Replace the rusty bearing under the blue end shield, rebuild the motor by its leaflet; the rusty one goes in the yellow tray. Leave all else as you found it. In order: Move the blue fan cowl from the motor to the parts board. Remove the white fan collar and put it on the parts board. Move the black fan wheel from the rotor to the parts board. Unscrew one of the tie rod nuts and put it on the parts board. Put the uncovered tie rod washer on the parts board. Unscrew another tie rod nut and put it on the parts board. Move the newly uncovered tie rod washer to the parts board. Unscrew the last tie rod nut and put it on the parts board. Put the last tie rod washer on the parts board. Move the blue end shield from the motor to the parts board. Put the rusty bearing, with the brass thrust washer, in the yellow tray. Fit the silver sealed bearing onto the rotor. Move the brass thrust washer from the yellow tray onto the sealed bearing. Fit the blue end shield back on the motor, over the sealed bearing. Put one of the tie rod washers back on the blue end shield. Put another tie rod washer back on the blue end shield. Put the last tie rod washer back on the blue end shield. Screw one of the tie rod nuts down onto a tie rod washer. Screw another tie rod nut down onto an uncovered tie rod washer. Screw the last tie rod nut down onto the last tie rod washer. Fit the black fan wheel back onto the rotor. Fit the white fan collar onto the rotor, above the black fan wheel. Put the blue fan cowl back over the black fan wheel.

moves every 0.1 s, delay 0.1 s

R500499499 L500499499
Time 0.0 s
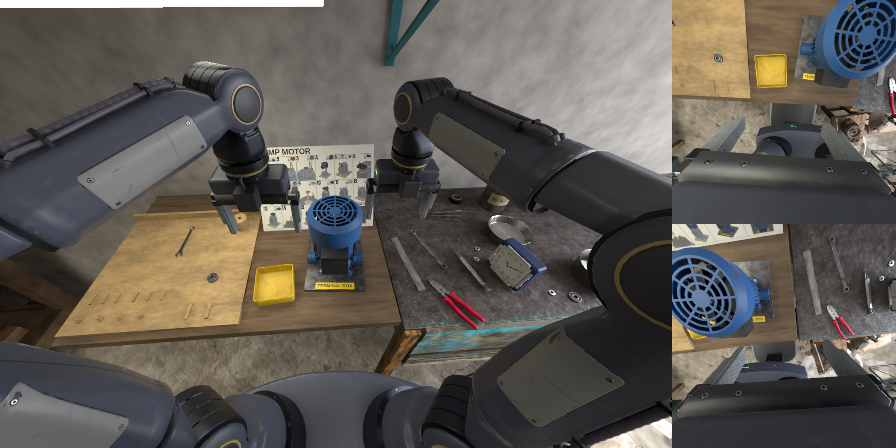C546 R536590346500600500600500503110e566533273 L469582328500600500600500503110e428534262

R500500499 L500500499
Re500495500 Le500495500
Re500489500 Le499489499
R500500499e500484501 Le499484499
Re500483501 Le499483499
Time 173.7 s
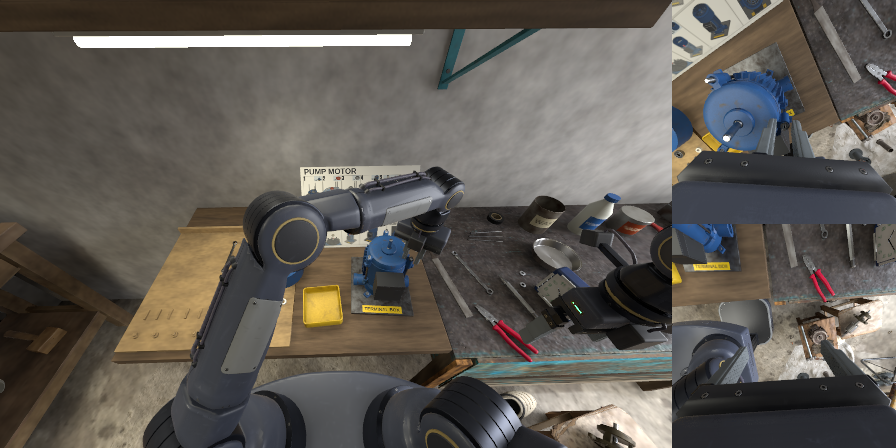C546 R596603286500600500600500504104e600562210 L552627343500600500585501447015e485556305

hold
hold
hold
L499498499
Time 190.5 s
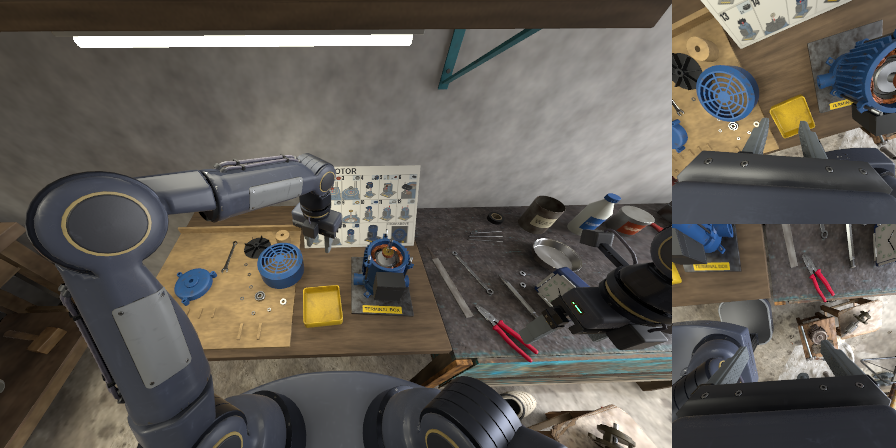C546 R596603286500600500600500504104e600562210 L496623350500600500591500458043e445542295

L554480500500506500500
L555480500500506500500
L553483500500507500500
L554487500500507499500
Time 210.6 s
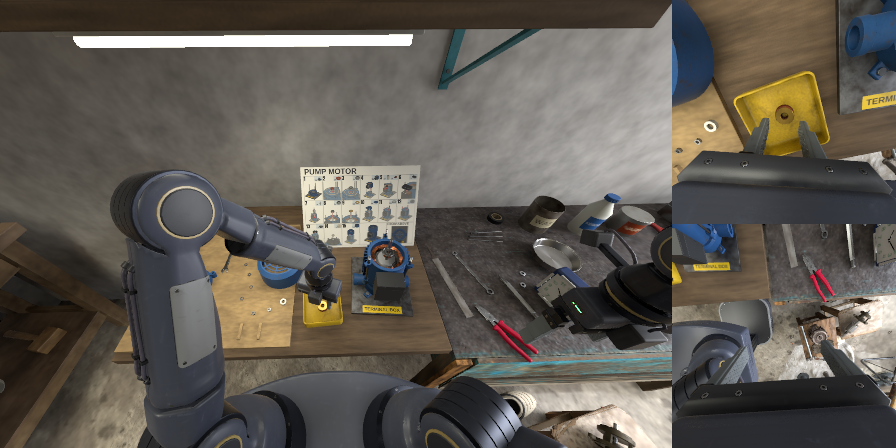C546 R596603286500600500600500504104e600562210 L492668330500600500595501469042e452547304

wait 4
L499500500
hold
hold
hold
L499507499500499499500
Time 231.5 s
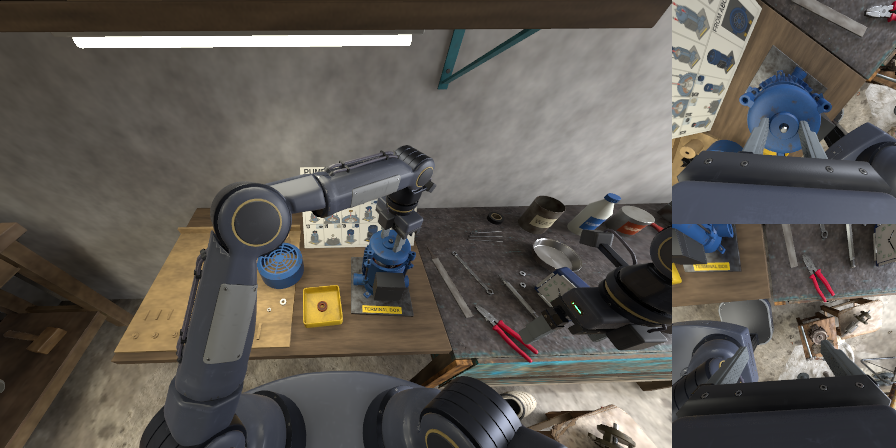C546 R596603286500600500600500504104e600562210 L539621351500600500547500412043e473555309

L499513499
L499510499
L498507499
L498504499
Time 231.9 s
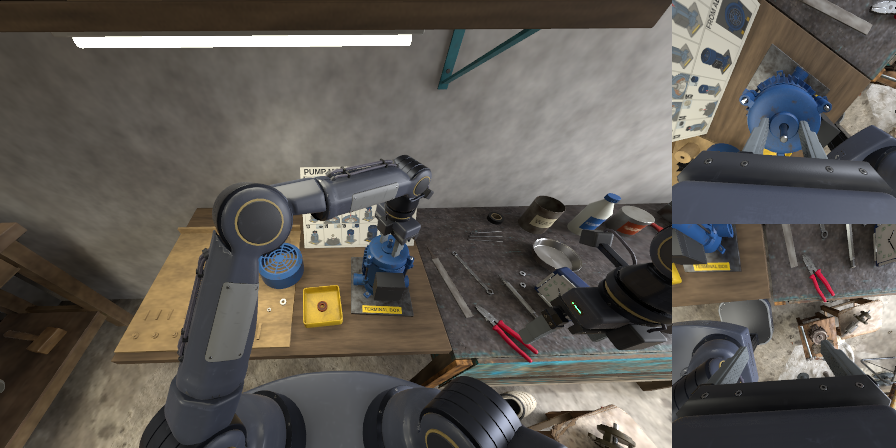C546 R596603286500600500600500504104e600562210 L539627351500600500547500412043e473556310

hold
hold
L499501499500500500514
hold
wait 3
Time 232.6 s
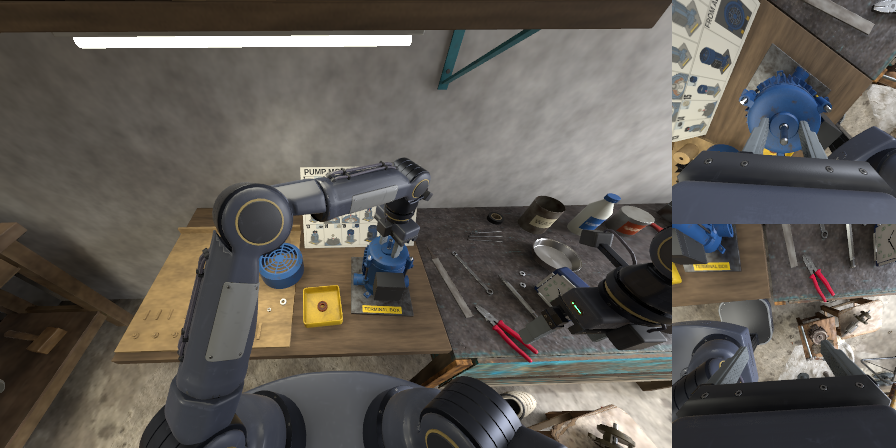C546 R596603286500600500600500504104e600562210 L539628351500600500547500412046e473556310

hold
L499499499
L499490499
L498477499500500500464
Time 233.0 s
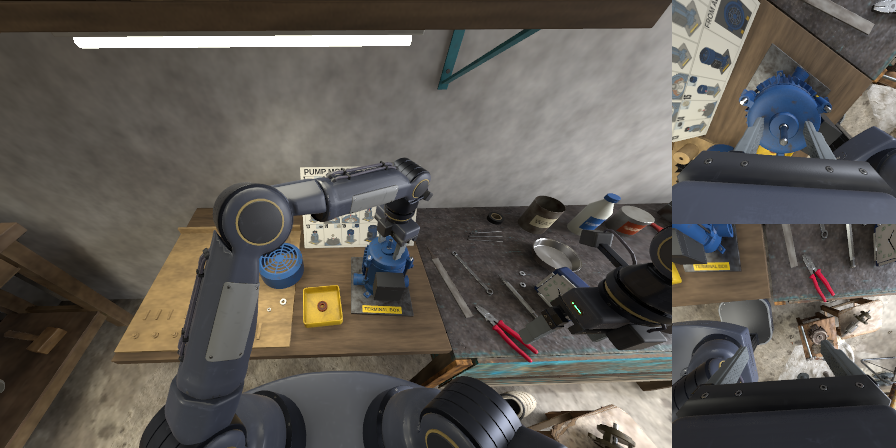C546 R596603286500600500600500504104e600562210 L539628351500600500547500412057e473556310

L494464498500499500500
L487460498500497500500
L470473497500492500500
L453491498500487500500
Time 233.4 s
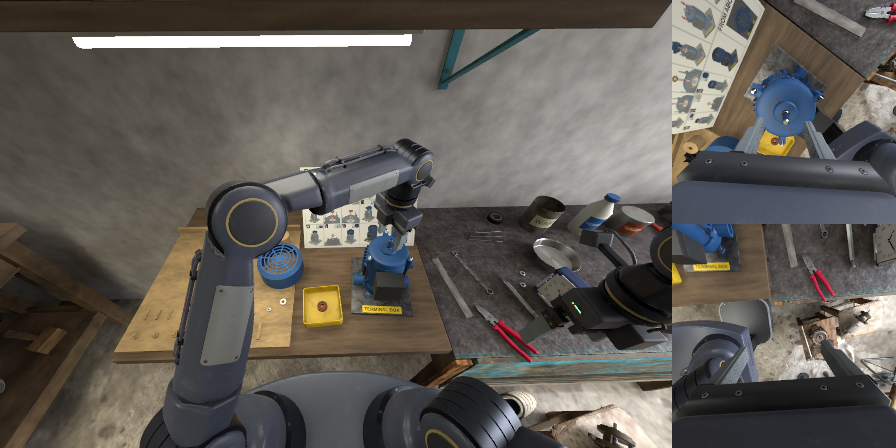C546 R596603286500600500600500504104e600562210 L535614351500600500550500413043e468551306

L445507498500484500500
L445513498500484500500
L447517497500484500500
L447518497500485500500
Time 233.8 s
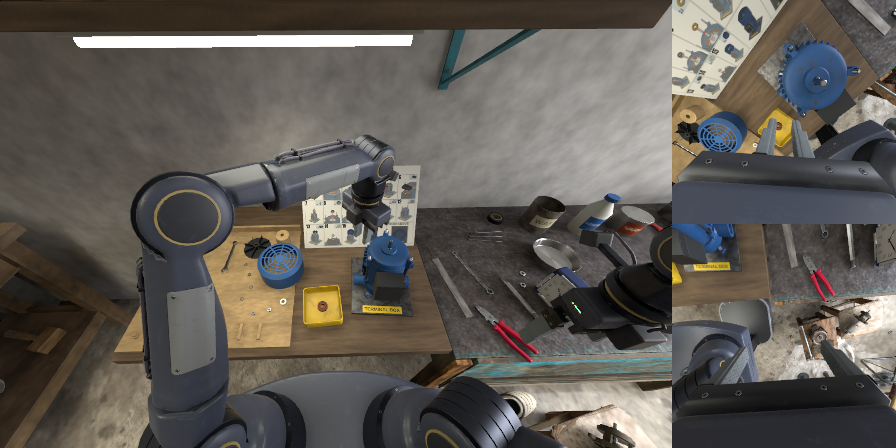C546 R596603286500600500600500504104e600562210 L514617350500600501568500427021e452544300

L447519497499485500500
L447519498499484500500
L447519498500484500500
L448519497500485500500
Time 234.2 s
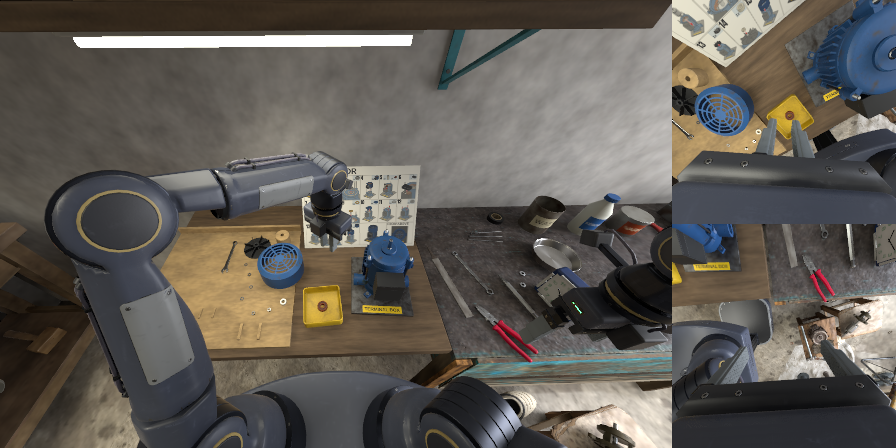C546 R596603286500600500600500504104e600562210 L492625349500600500583500444021e441541294

L447519497500484500500
L448519498500484500500
L448519498500485501500
L446520498500484501500
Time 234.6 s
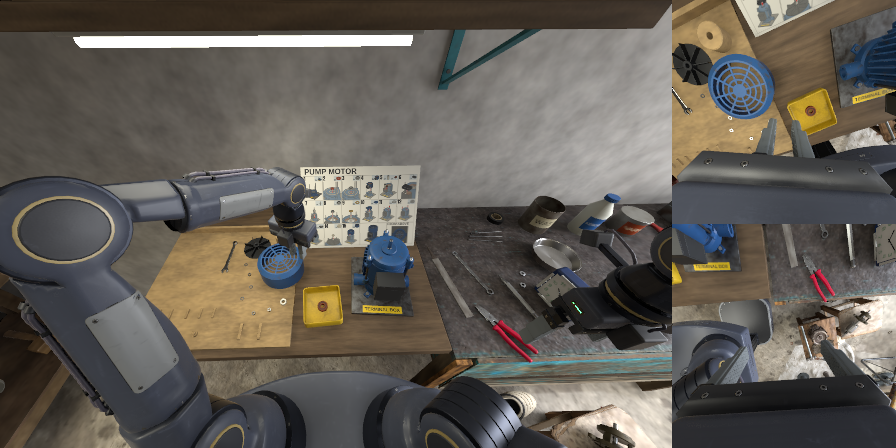C546 R596603286500600500600500504104e600562210 L471634349501600500593499464021e432540288

L448519497500485500500
L448519497500485500500
L448521498500484500500
L451523498500485501500
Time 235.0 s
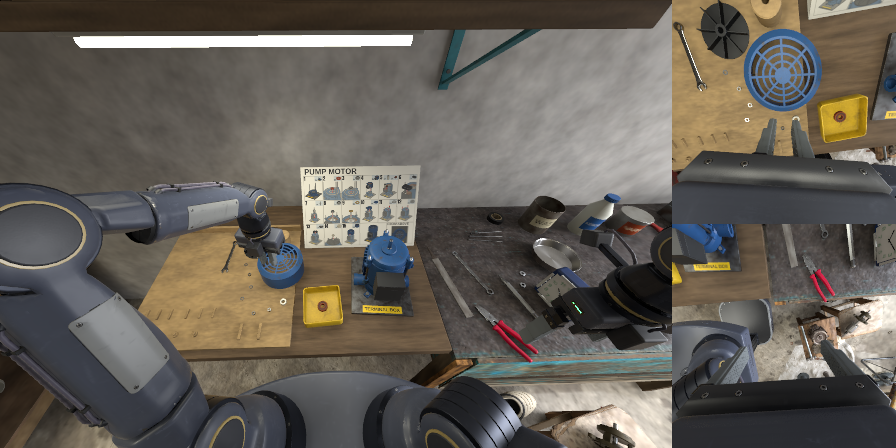C546 R596603286500600500600500504104e600562210 L452641348500600500598500483021e428540286

L457531498500487501500
L467539498500490500500
L480543499500494500500e491516522
L491540500
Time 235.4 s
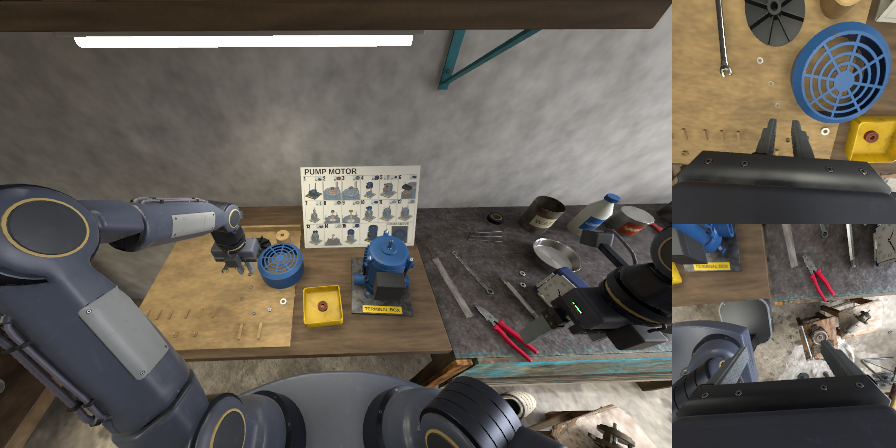C546 R596603286500600500600500504104e600562210 L433656347500600500600500503021e423545292

L498531499
L500520499
L500510499
hold
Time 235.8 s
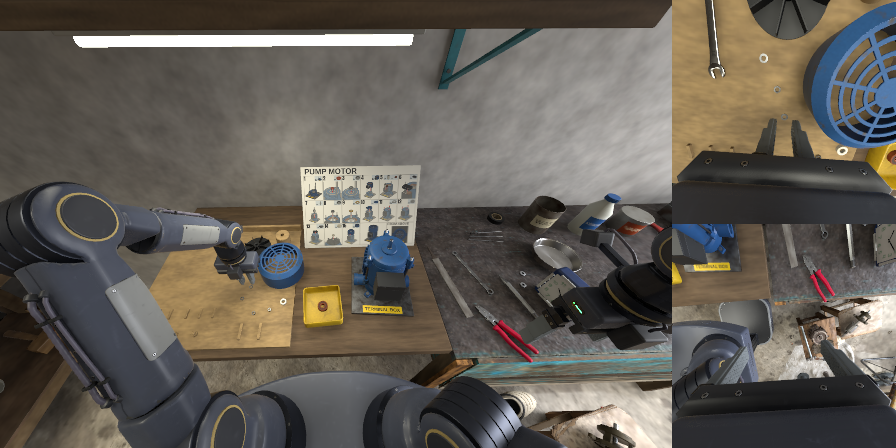C546 R596602286500600500600500504104e600562210 L432668347500600500600500503021e422549298

L500500499
hold
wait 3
L501499500
hold
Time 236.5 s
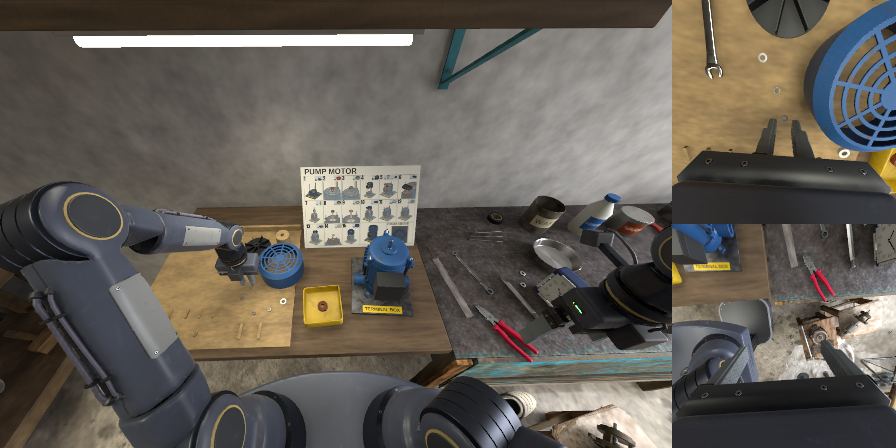C546 R596602286500600500600500504104e600562210 L432668347500600500600500503021e422549298

hold
hold
L500509499
L500517499
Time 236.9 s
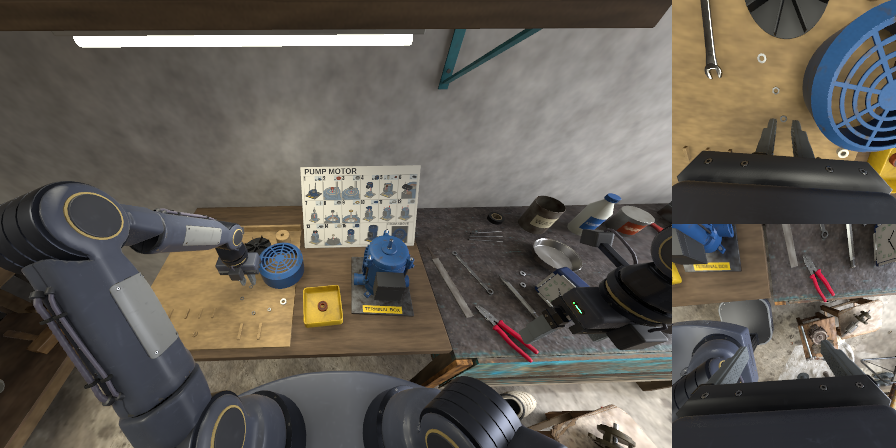C546 R596602286500600500600500504104e600562210 L432669348500600500600500503021e422550299

L500518499
L500511500
L500505499
hold
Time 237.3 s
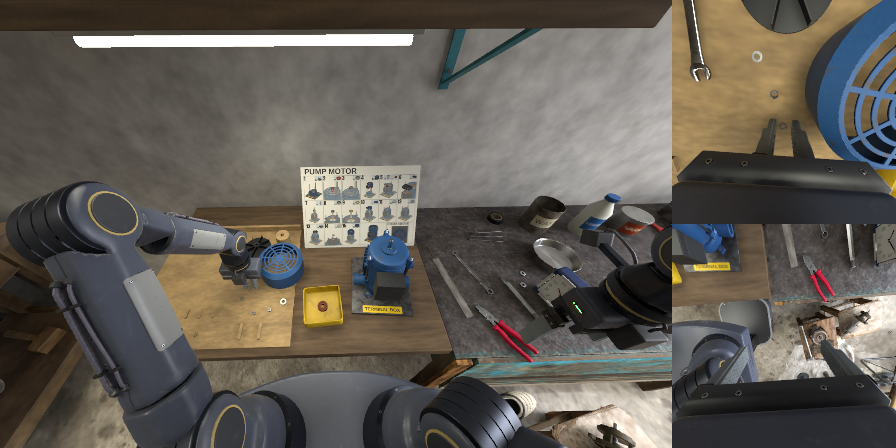C546 R596602286500600500600500504104e600562210 L432674348500600500600500503021e423552302

hold
L500501499500500500495
hold
hold
L499501499500500500495
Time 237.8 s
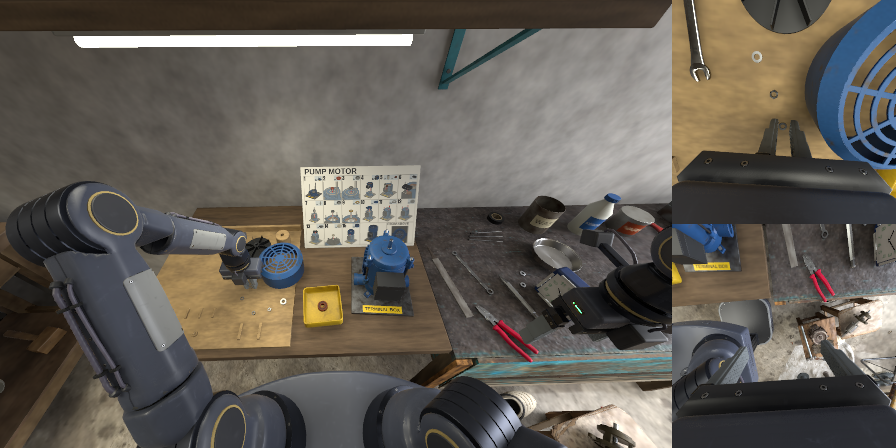C546 R596602286500600500600500504104e600562210 L433674348500600500600500503016e423552302

hold
L499501499500500500497
hold
L499501499500500500497
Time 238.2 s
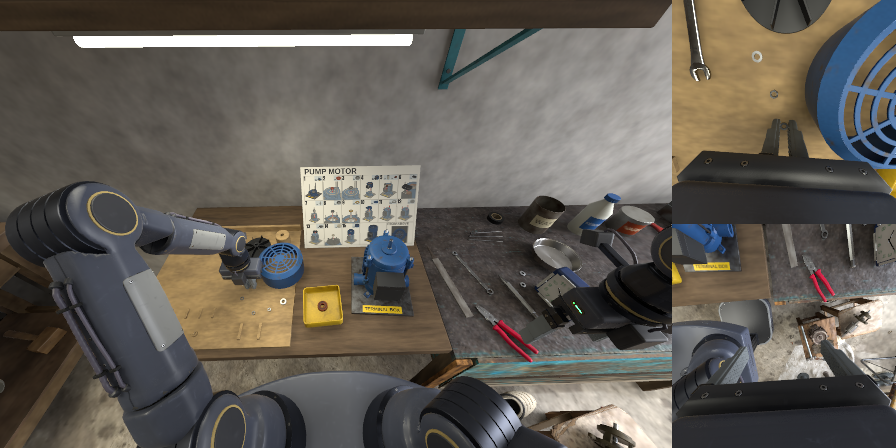C546 R596602286500600500600500504104e600562210 L432674348500600500600500503011e422552302

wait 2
L499491499500500500495
L500478499
L502461500
L505451500500502500500
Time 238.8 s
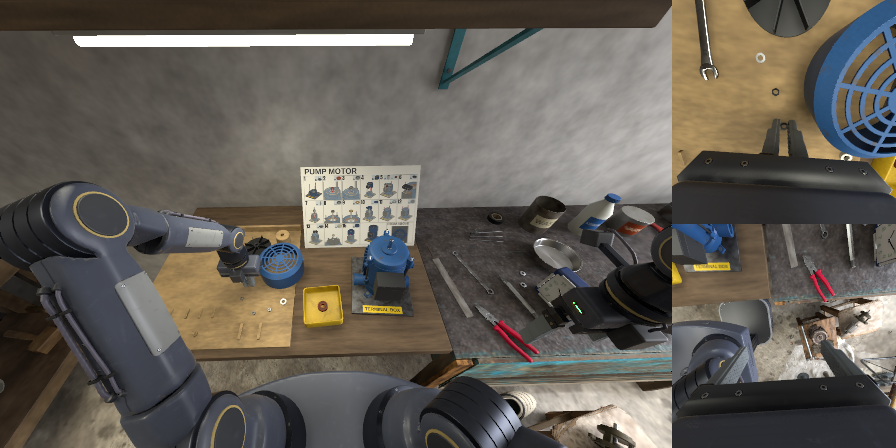C546 R596602286500600500600500504104e601562210 L433666347500600500600500503010e423548297

L517450503500508500500
L531457505500514500500
L543467507500519500500
L550473508500522500500
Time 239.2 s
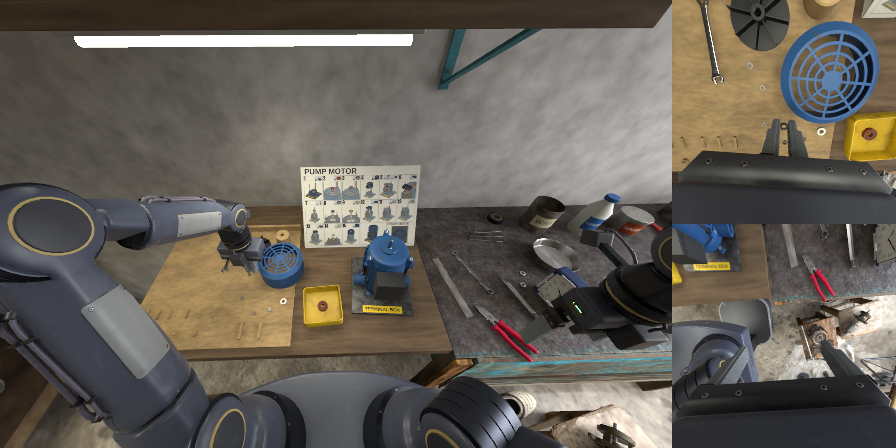C546 R596602286500600500600500504104e600562210 L444648350500600501599500486010e426543289

L552478508499523500500
L553478509500524500500
L553477509500524499500
L551478508500523499500
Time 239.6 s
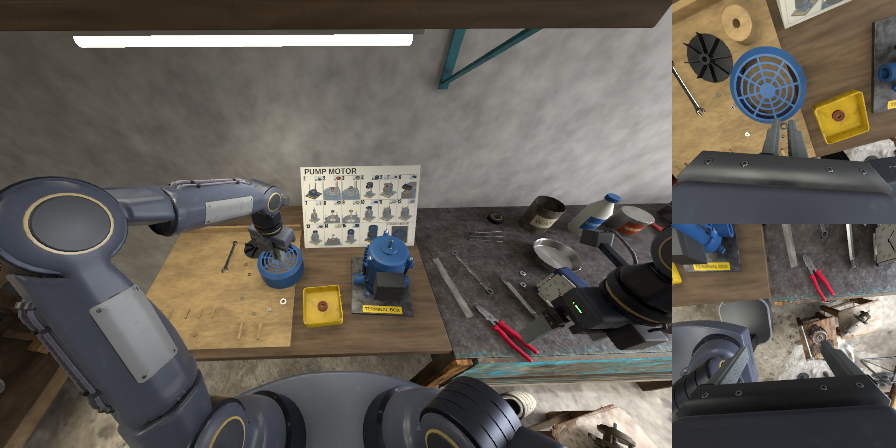C546 R596602286500600500600500504104e600562210 L465639353500600500589500454010e432543293

L552477508500524500500
L551478508500523500500
L553477509500524500500
L551478509500523500500
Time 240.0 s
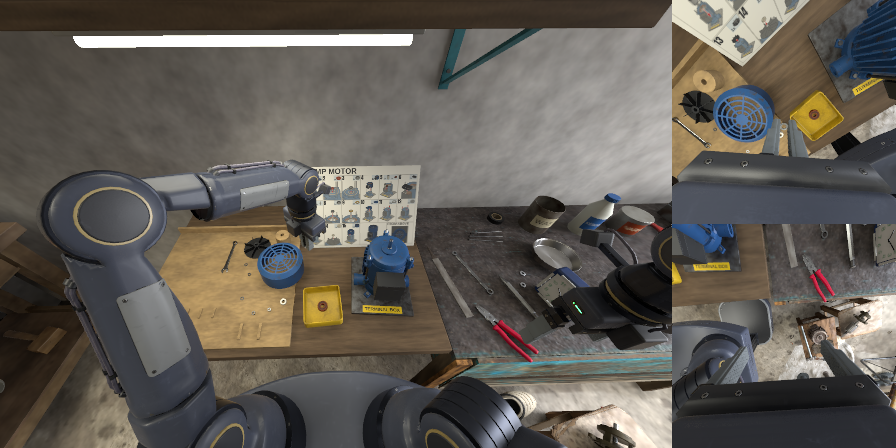C546 R596602286500600500600500504104e600562210 L487629357500600500568500427010e441545300

L552478508500524499500
L553480508500524499500
L554484509501523500500
L554489509501523500500
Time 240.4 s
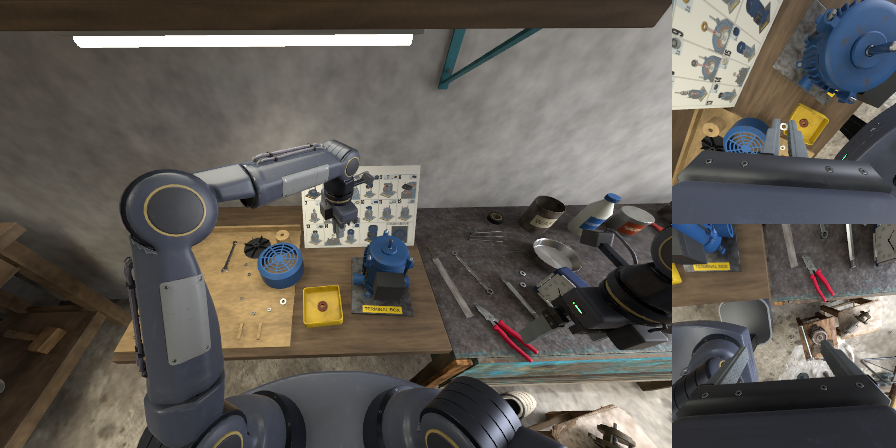C546 R596602286500600500600500504104e600562210 L510621362500600500539500408010e454551308

L555493509500524499500
L554497509500523499500
L552499508501521499500
L542502507501518500500
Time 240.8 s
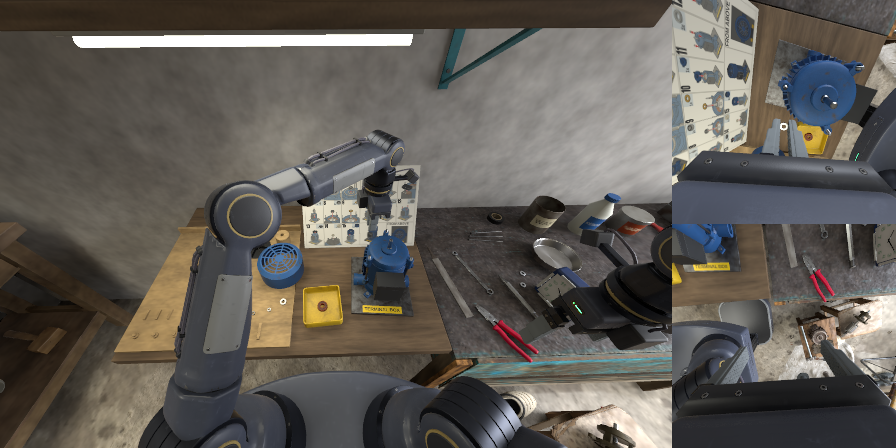C546 R596602286500600500600500504104e600562210 L532620365500600499507499400010e473561315

L526507504501512500500
L512512501
L502509500501501499500
hold
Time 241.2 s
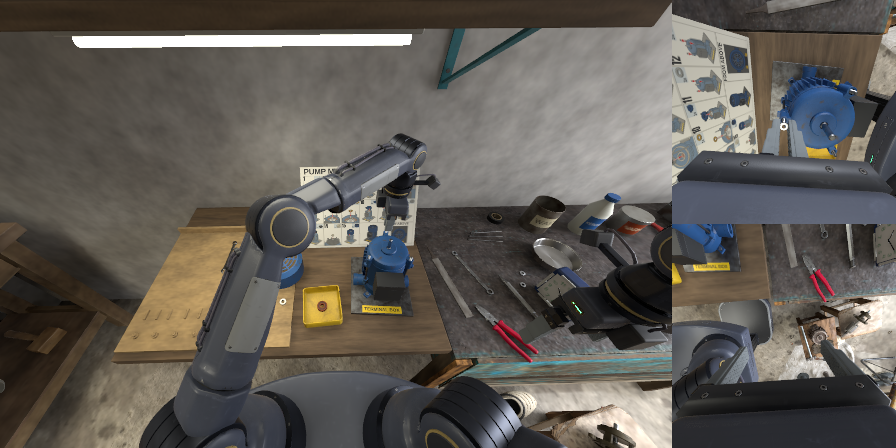C546 R596602286500600500600500504104e600562210 L540623367500600500496500400010e480566316

hold
hold
L500501499
L500503499
L499504498
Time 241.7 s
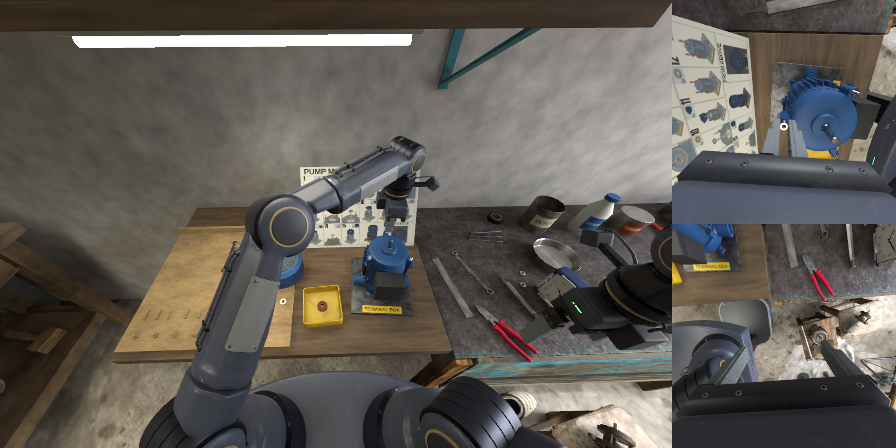C546 R596602286500600500600500504104e600562210 L540624367500600500496500400010e480567316

L498504498
hold
hold
hold
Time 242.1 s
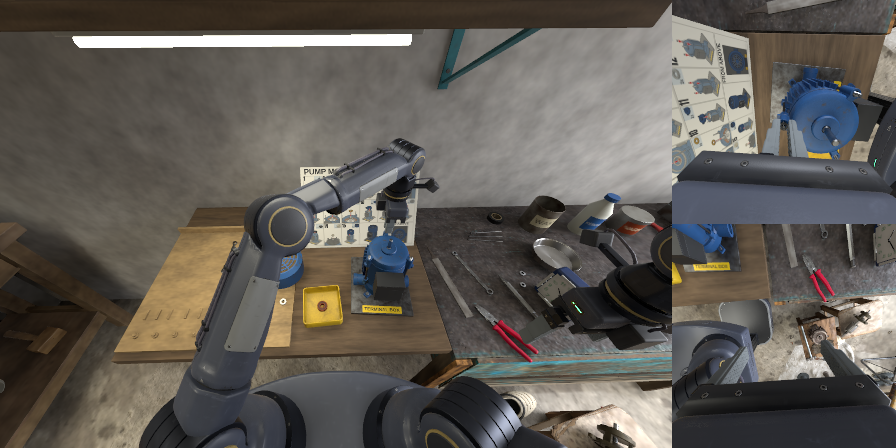C546 R596603286500600500600500504104e600562210 L540625367501600501496501400010e479566316

L498499499
L499496499
L499495499
hold
hold
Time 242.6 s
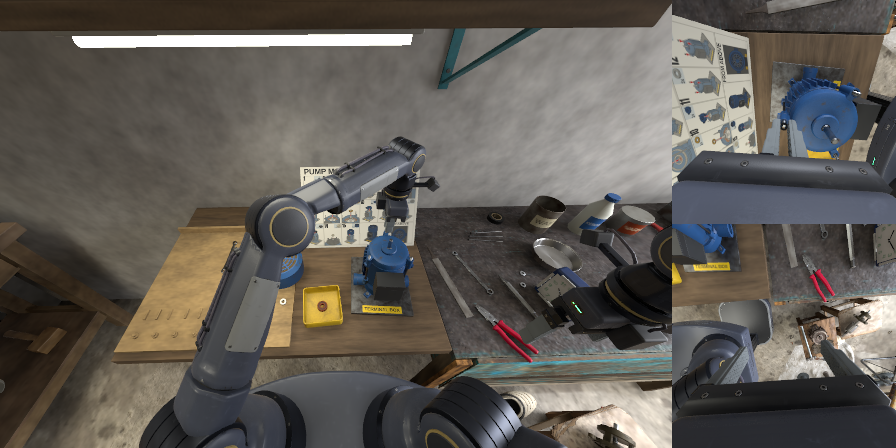C546 R596602286500600500600500504104e600562210 L540624367500600500496500400010e479566316

L499499499
hold
L499502499
L498505499
L497504499
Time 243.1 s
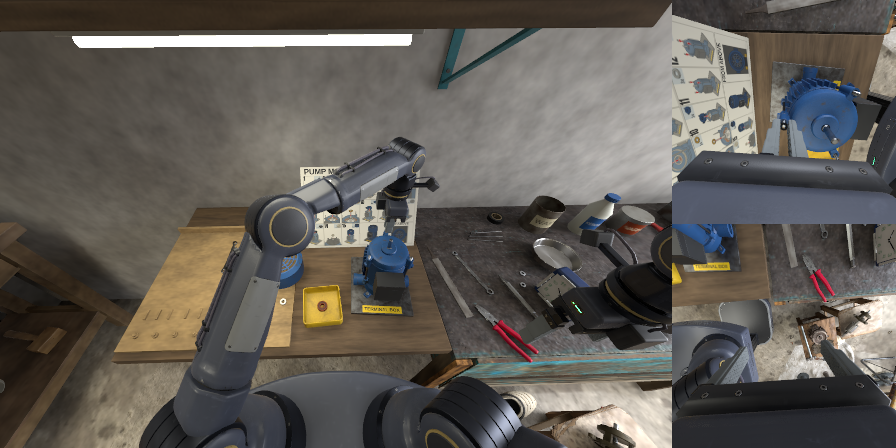C546 R596602286500600500600500504104e600562210 L540625367500600500496500400010e479567317

hold
L499499499500500500500
hold
hold
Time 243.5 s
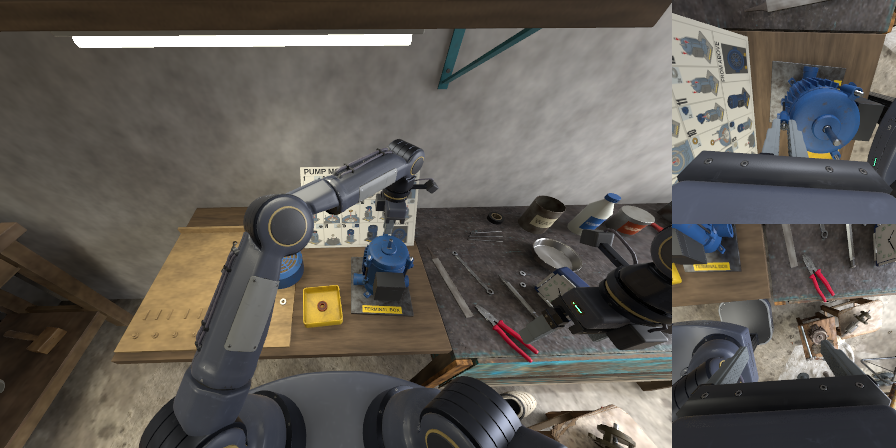C546 R596602286500600500600500504104e600562210 L540626367500600500496500400010e479567317

hold
hold
L498499498
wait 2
L499503499
L499506499
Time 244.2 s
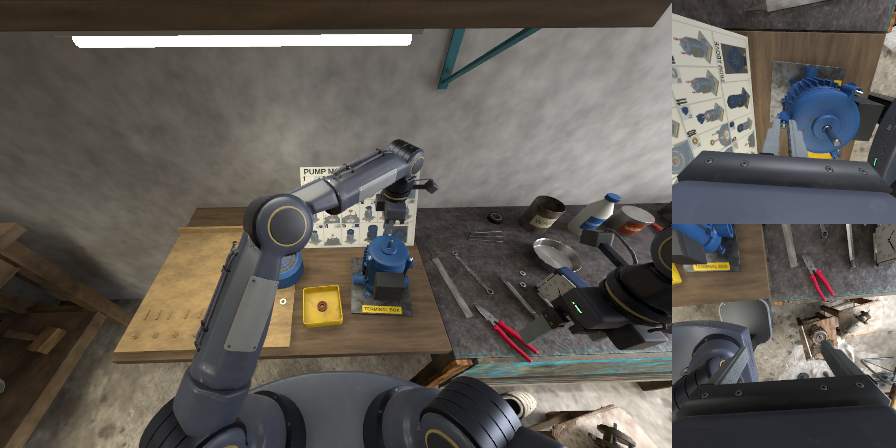C546 R596602286500600500600500504104e600562210 L540626367500600500496500400010e479566317

hold
L499501499
hold
hold
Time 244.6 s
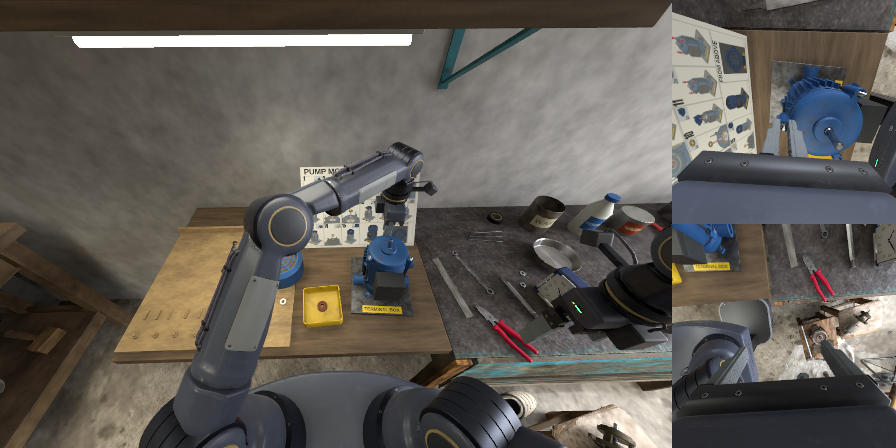C546 R596602286500600500600500504104e600562210 L540627367500600500496500400010e479567317

L499500499500500500510
L499500499500500500508
hold
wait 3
L499493499
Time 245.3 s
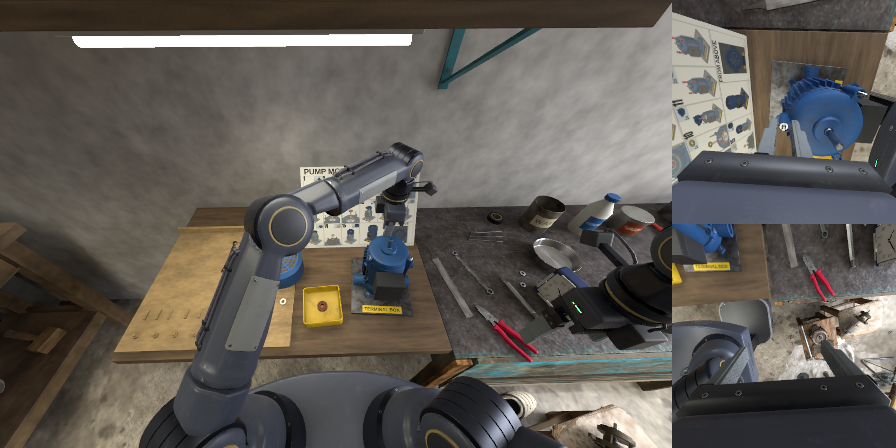C546 R596602286500600500600500504104e600562210 L540627367500600500496500400018e479567317

L499482499
L488478496500496500503
L468484490500488500500e467478495
L451493486500482500500
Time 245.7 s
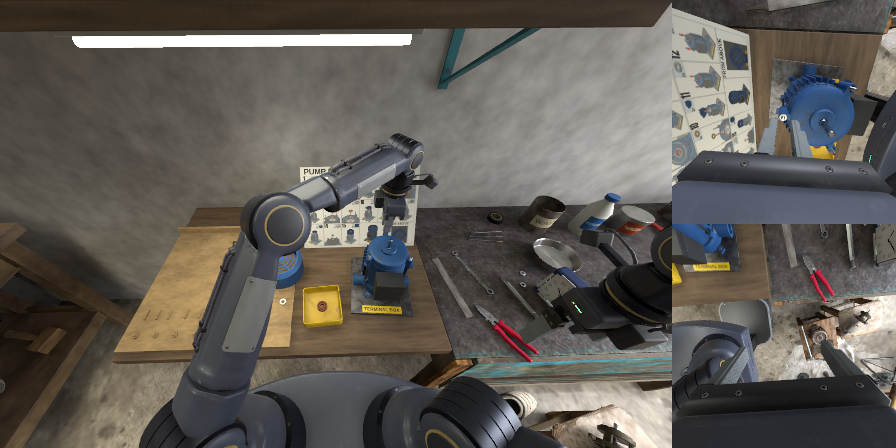C546 R596603286500600500600500504104e600562210 L534621365500600500504500400018e473562315

L444498485500479500500
L444502484500478500500
L446507485500478500500
L445512485500478500500
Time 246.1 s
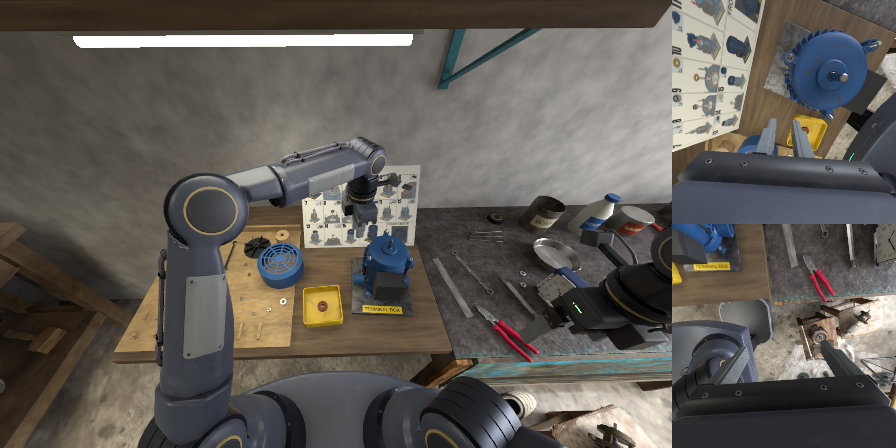C546 R596602286500600500600500504104e600562210 L512622359500600501534501406021e454551308

L445517485499478500500
L448519485499479500500
L450521486499479500500
L450523486500479500500
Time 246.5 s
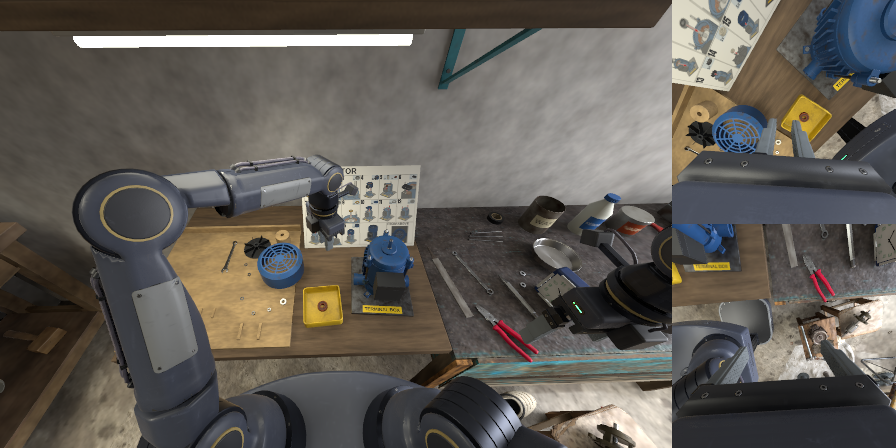C546 R596602286500600500600500504104e600562210 L490630354500600500561500421021e440545299

L450523486500479500500
L449523486500478500500
L449523487500479500500
L448524486500478501500
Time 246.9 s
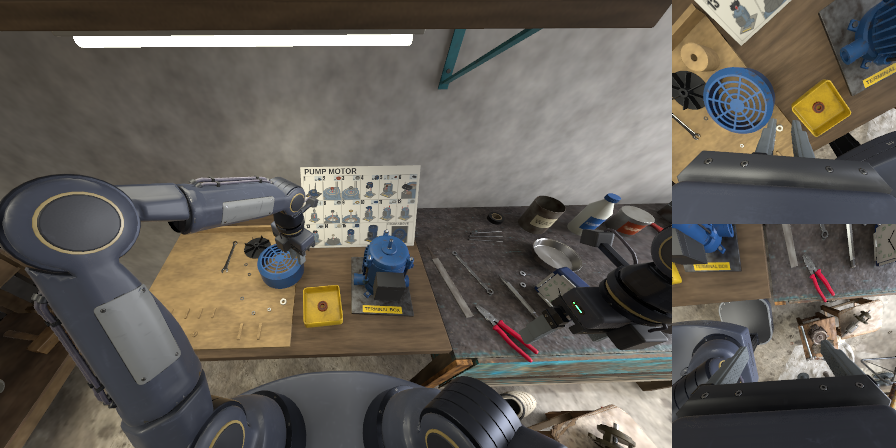C546 R596602286500600500600500504104e600562210 L470641348501600500583500444021e432542292

L450523486500479501500
L449524486500478500500
L449523486500479500500
L449523486500479500500
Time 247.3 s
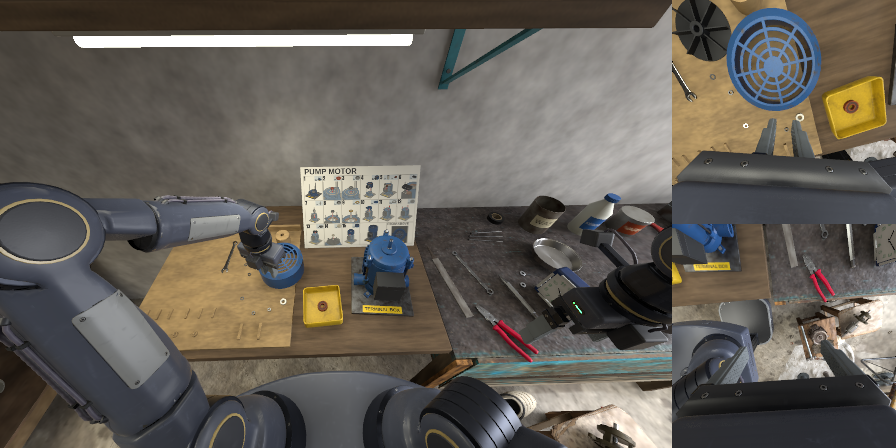C546 R596602286500600500600500504104e600562210 L449650343500600500596500472021e426542287

L449524486500478500500
L454526487500480500500
L463527490500484501500
L475527493500490501500
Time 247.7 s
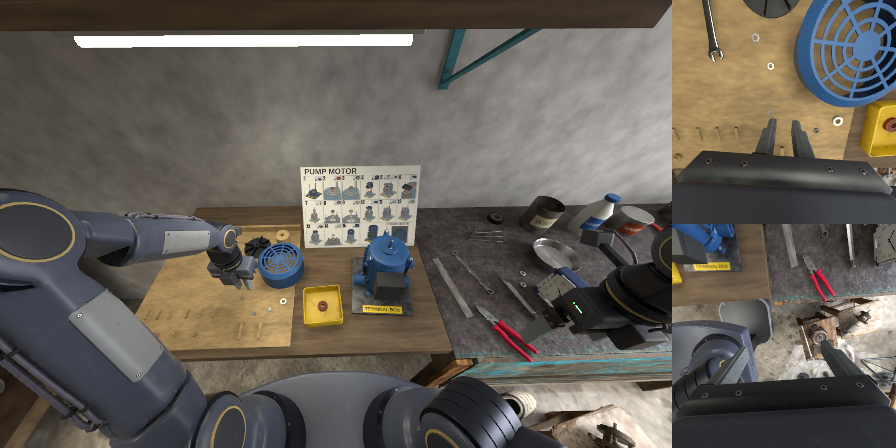C546 R596602286500600500600500504104e601562210 L432660338501600500600499497021e422543286

L488522497500495500500
L497515499
hold
hold
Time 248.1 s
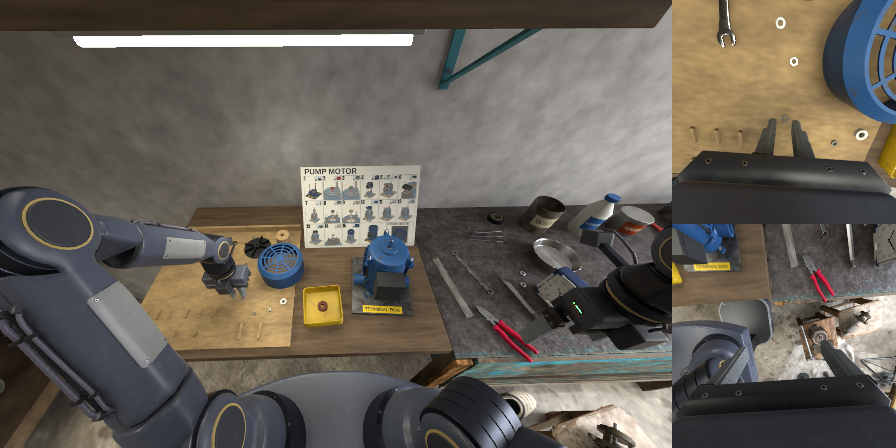C546 R596602286500600500600500504104e600562210 L427668337500600500600500504021e420546291

L500499499
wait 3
L501500500
hold
L500500500
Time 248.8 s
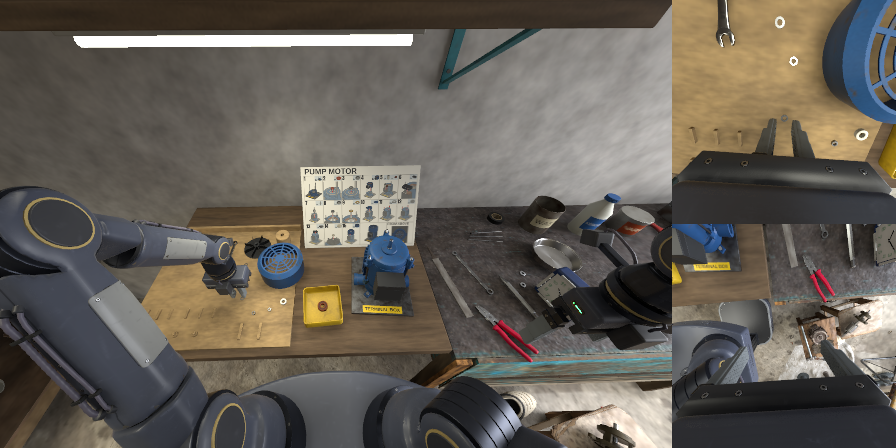C546 R596602286500600500600500504104e600562210 L428668337500600500600500504021e420546292

hold
hold
L500508499
L500516499
L500517500
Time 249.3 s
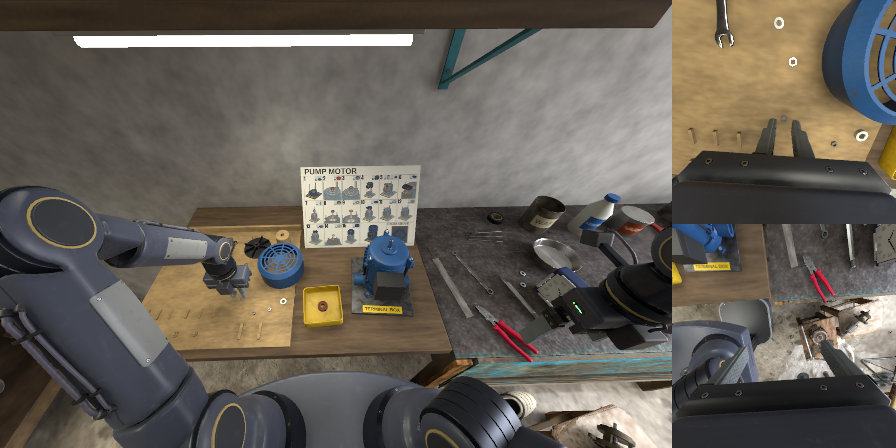C546 R596602286500600500600500504104e600562210 L428670337500600500600500504021e420548294

L499511500
L499505499
hold
L500501499500500500495
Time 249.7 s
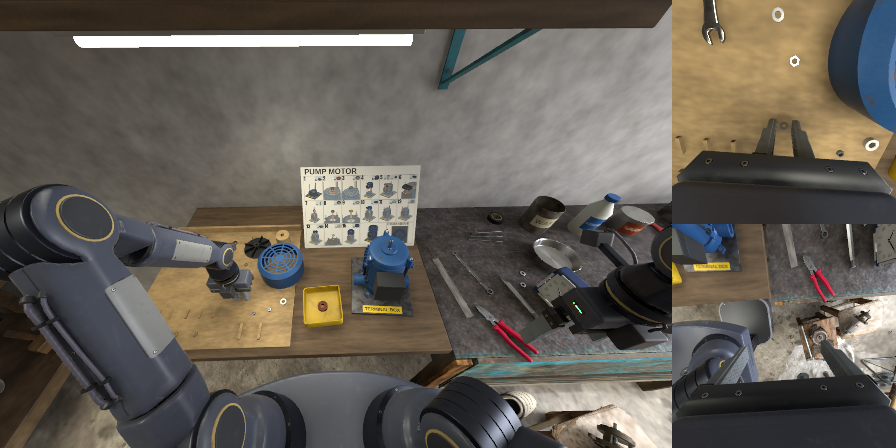C546 R596602286500600500600500504104e600562210 L428674337500600500600500504021e420549296

hold
hold
hold
L500501499500500500495
hold
